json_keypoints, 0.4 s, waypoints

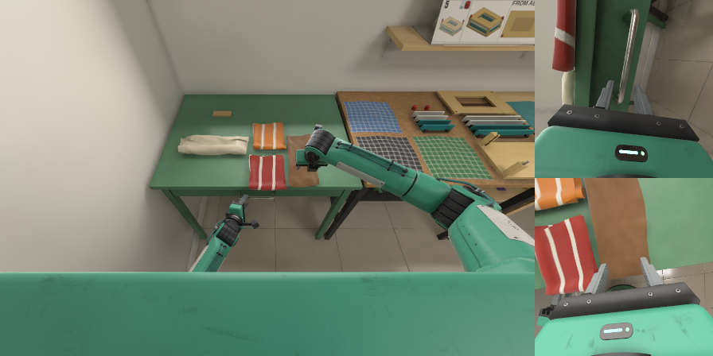R 623 -157 868, 34 -1 -94, -1 -100 1, 60. L 557 95 705, 88 -25 -40, -42 0 -91, 36. Base. Head 0 55. Camera 126 -1 1506, 57 0 -82, 0 -100 0
{"right": {"points": [582.4, -156.2, 980.8, 623.7, -117.0, 867.8, 623.1, -197.1, 868.2]}, "left": {"points": [451.2, 125.2, 752.8, 545.2, 95.3, 678.9, 568.6, 95.5, 730.2]}, "base": [0.0, 0.0, 0.000], "head": [0.000, 0.961]}

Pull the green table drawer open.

{"right": {"points": [582.3, -155.6, 980.8, 623.6, -116.5, 867.8, 622.9, -196.6, 868.2]}, "left": {"points": [475.1, 117.7, 741.7, 569.0, 88.4, 667.4, 592.5, 88.1, 718.7]}, "base": [0.1, 0.0, 0.000]}
